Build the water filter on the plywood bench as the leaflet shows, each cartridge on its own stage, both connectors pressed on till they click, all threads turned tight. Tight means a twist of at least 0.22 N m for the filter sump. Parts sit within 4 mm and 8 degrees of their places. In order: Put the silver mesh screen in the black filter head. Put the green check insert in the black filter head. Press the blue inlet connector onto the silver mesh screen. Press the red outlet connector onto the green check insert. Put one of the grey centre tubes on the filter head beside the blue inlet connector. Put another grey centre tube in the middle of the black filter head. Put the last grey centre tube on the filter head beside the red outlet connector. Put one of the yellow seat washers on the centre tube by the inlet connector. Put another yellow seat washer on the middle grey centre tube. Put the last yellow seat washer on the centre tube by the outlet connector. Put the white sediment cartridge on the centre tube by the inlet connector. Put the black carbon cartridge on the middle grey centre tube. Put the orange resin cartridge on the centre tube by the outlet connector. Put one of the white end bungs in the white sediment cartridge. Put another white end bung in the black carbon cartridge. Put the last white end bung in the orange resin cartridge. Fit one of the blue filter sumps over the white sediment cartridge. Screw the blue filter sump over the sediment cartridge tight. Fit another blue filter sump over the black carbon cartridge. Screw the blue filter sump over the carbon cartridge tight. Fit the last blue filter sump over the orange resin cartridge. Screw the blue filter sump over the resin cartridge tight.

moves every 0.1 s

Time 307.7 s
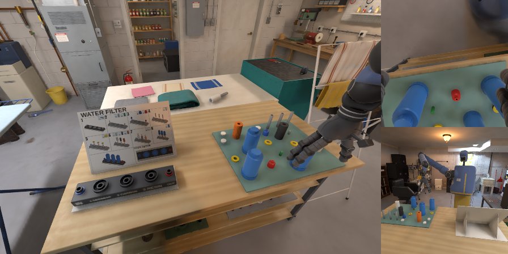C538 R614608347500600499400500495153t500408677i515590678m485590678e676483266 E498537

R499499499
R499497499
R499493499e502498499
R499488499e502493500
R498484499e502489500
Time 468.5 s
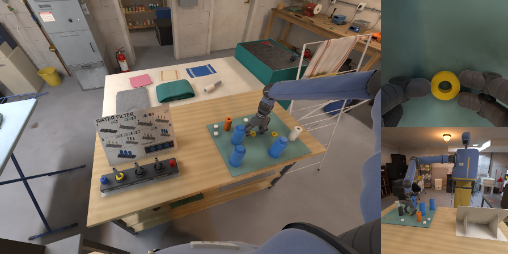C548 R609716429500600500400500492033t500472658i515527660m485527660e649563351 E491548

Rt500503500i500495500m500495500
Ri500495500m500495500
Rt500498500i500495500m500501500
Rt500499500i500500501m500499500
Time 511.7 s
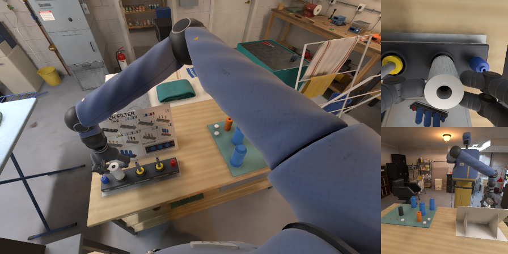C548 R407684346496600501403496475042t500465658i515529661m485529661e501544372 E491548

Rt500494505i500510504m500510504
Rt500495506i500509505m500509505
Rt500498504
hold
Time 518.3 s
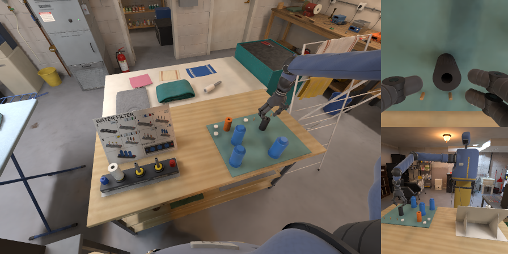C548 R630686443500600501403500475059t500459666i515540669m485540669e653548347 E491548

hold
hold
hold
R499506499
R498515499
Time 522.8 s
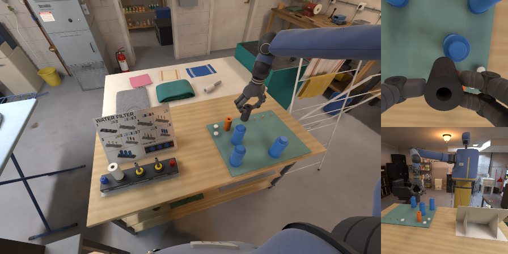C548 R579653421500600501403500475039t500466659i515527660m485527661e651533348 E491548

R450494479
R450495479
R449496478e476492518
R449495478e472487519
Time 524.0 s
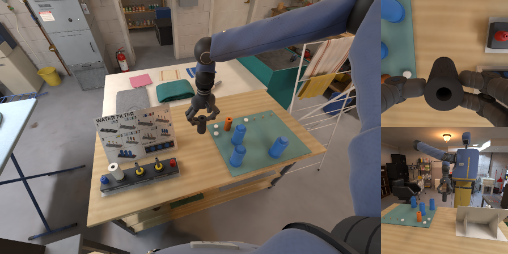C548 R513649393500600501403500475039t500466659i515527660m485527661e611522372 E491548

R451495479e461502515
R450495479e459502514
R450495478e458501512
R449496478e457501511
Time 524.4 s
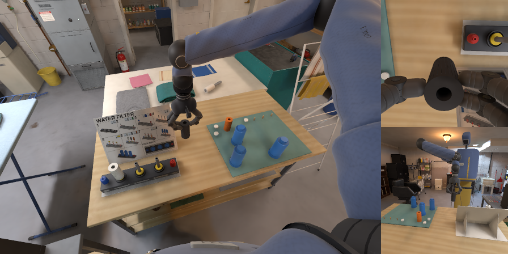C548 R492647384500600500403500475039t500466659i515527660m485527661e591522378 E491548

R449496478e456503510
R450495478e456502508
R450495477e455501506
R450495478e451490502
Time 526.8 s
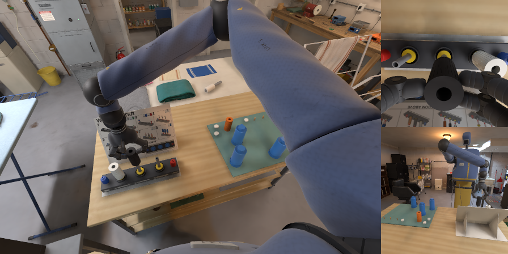C548 R433662353499600501403499475039t500466659i515527660m485527661e528530380 E491548

R499506499
R499507499
R499509498e497506500
R499516498e495510500
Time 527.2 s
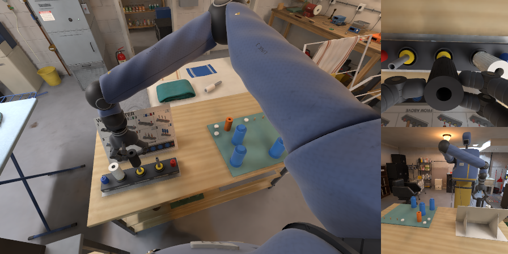C548 R433665353499600501403499475039t500466659i515527660m485527661e527532380 E491548

R499523499
R499527499
R500528499
R500524498
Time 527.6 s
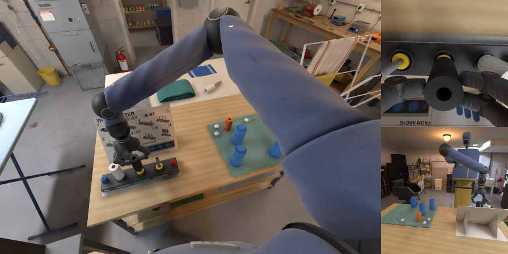C548 R433676353499600500403499475039t500466659i515527660m485527661e525541381 E491548

R499518499
R500512499e498507500
R500506498e499502500
R499502498e500504500
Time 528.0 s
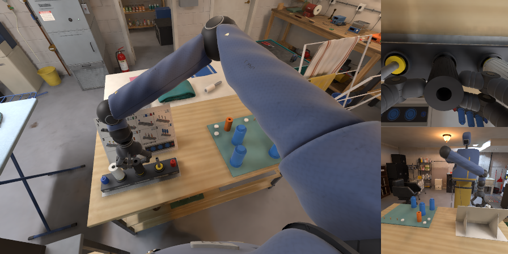C548 R433684353499600501403499475039t500466659i515527660m485527661e524545380 E491548

hold
Rm500494497
hold
hold
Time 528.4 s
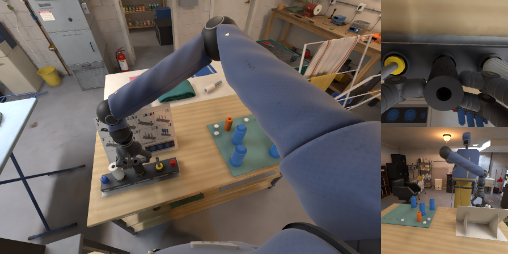C548 R433684353499600501403499475038t500466659i515527660m485527660e524545380 E491548

hold
hold
R499499498
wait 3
Rt500503499i500498499m500497499
Rt500500501i500499500m500499500
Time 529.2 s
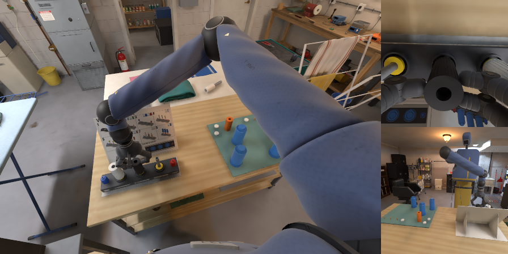C548 R433684353499600501403499475039t500466659i515527660m485527660e524545380 E491548

Rt500498500i500502500m500501500
Rt500497500i500503500m500503500
Rt500497500i500504500m500504500
Rt500495503i500510504m500510504
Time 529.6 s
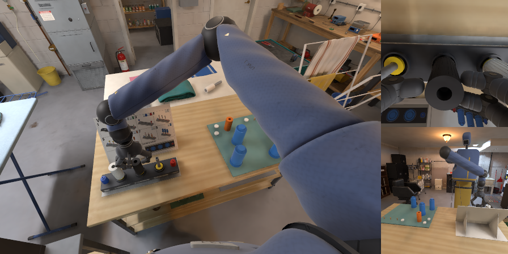C548 R433684353499600501403499475046t500463659i515530661m485531661e524545380 E491548

Rt500497504i500509506m500509506
hold
Rm500502502
Rt500501501
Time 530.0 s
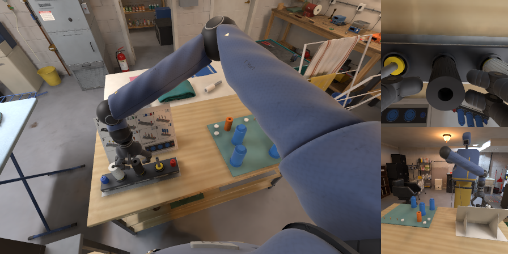C548 R433684353499600501403499475057t500460663i515539666m485539666e524545380 E491548

hold
hold
Rt500499501
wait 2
R500492499t500499502i500502503m500502503
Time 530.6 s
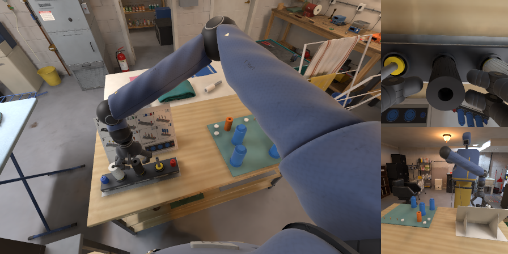C548 R433683353499600501403499475057t500460665i515539667m485539666e524545380 E491548

R501484500
R505476503m500501502
R511472507
R523475514e528478504
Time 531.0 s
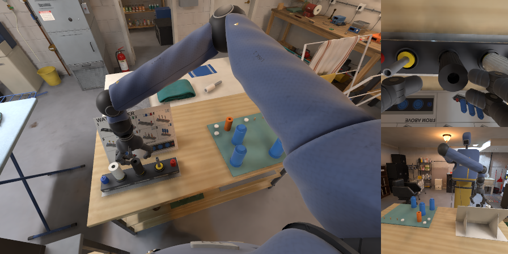C548 R437673355498600501403499475060t500459667i515541669m485541669e529539381 E491548

R533481521t500499501
R541489525
R545496528
R545499529e547496503
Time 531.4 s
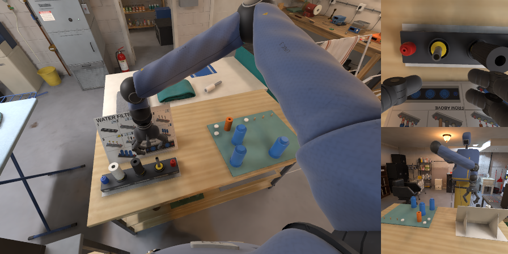C548 R453670366498600501403498475061t500458668i515541669m485541669e548533384 E491548

R544500528500500499500e544494501
R544500528e542494499
R544500528
R544500529
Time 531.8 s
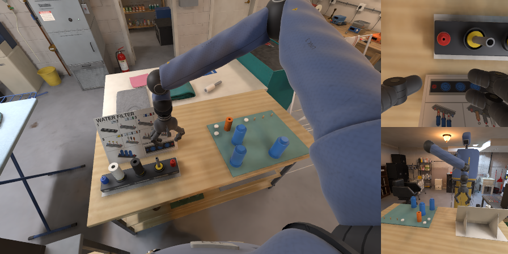C548 R475670381499600501403499475061t500458668i515541669m485541669e567530383 E491548

R546500529e543499495
R546500529e539498494
R545500529e538499493
R544500528e536500492
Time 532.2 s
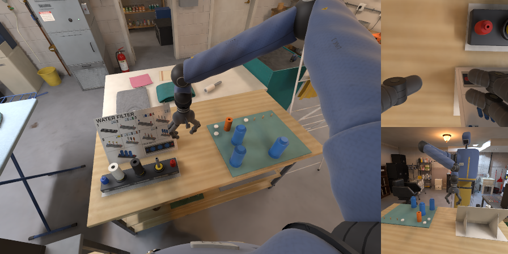C548 R495671394499600501403499475061t500458668i515541669m485541669e586529380 E491548

R544500528500500499500e536498491
R545499529e533499491
R545499528e533500490
R545500528e530501490
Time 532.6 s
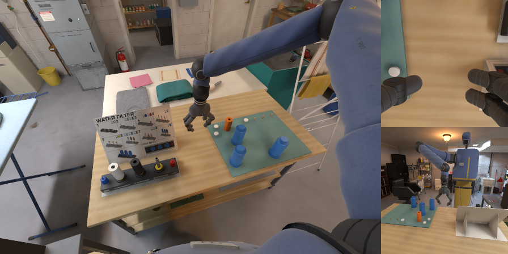C548 R515672407499600500403499475061t500458668i515541669m485541669e601528376 E491548

R544500528e528501490
R544499529e530510490
R546500529e533518489
R545500528
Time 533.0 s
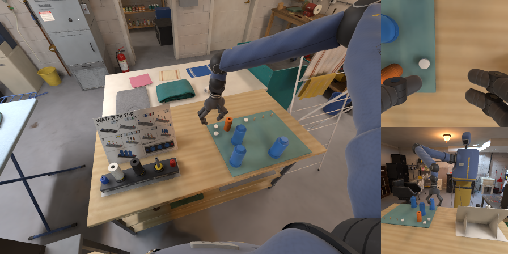C548 R535672421499600500403499475061t500458668i515541669m485541669e615531371 E491548

R545500528
R544500528
R544502528
R541508526e512519496
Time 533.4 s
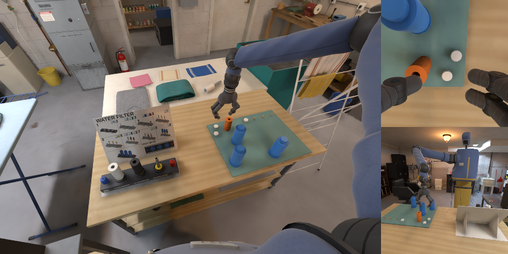C548 R555674434499600500403499475061t500458668i515541669m485541669e624534367 E491548

R537516524e509524498
R527522516
R515523509
R506518503
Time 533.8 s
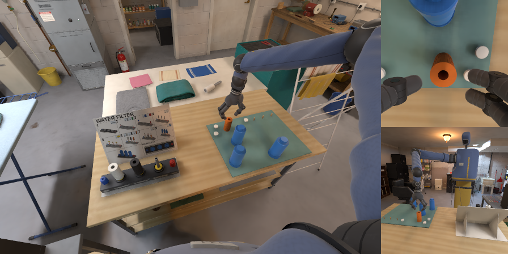C548 R565684441499600500403499475061t500458668i515541669m485541669e626542366 E491548

R501510500
hold
R499499498
hold
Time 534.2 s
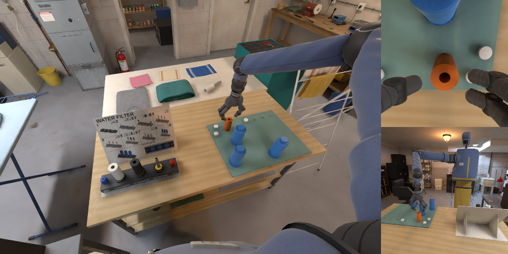C548 R566686441499600501403500475061t500458668i515541669m485541669e626544367 E491548

hold
R499507499
R499515499
R500520499
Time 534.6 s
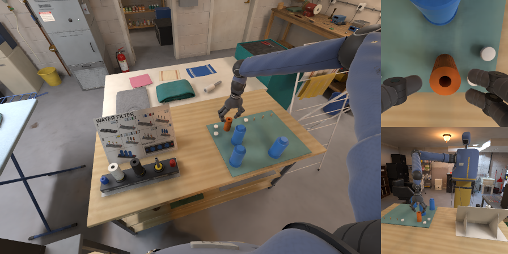C548 R566691441499600500403500475061t500458668i515541669m485541669e625546367 E491548

R499522499500500500500
R499517499
R499510498
R499503498
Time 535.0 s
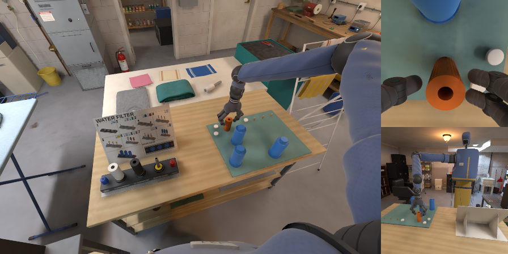C548 R566698441499600500403499475061t500458668i515541669m485541669e624552368 E491548

Re494501503
hold
hold
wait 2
R500497499
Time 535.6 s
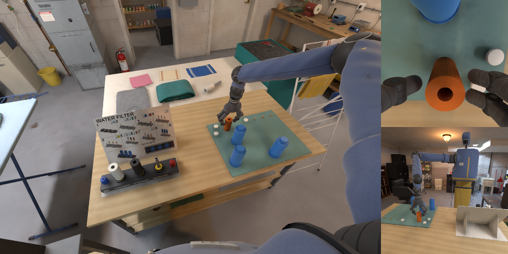C548 R566698441499600500403499475061t500458668i515541669m485541669e623551369 E491548

hold
hold
hold
Rt500504495i500495493m500495493
Rt500505492
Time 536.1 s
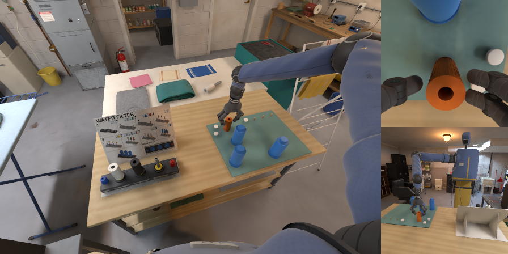C548 R566698441499600500403499475055t500460665i515537666m485537665e624551368 E491548

Ri500496493m500495493
Ri500496496m500496496
Ri500496498m500496498
Rt500501499i500496499m500496499
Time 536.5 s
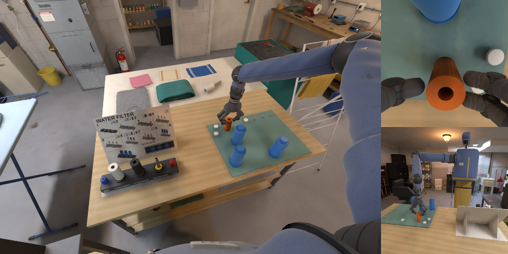C548 R566698441499600500403499475047t500463659i515532661m485532660e624551368 E491548

Rt500503499i500494500m500495500
Rt500504500m500495500
Rt500504500i500495500m500495500
Rt500498501i500494500m500499500
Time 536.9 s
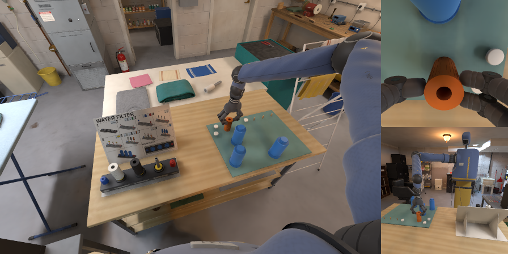C548 R566698441499600500403499475040t500466659i515528661m485529660e624551368 E491548

Rt500499500i500499499m500499499
Rt500502499i500498498m500498498
Rt500506498i500498498m500496498
Rt500505498m500497499
R499494499
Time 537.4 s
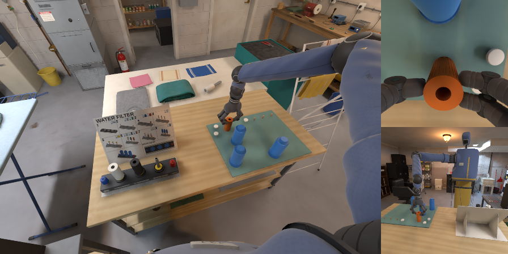C548 R566698441499600500403500475039t500466659i515527660m485528659e623551368 E491548

R499488499t500506498i500495499m500495499
R497479498m500494499
R494470495e501485499
R487464490e498481500
